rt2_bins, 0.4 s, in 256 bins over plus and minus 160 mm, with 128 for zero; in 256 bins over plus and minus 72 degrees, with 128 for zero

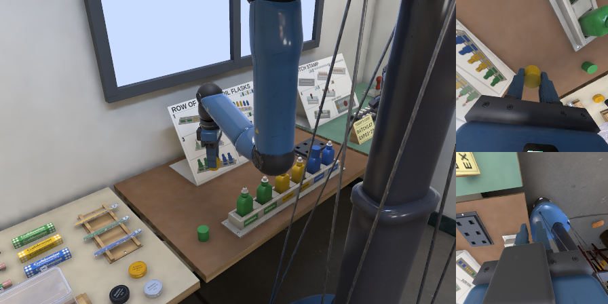R 300 -370 147, 0 0 -100, -92 -40 0, 19. L 355 265 140, -3 0 -100, -87 50 3, 32. Base. Camera -557 542 710, 82 -30 -49, -35 -94 -2

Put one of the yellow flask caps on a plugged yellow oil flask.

0 128 128 128 128 128 128 204 91 56 148 130 128 180 195 128 128 128
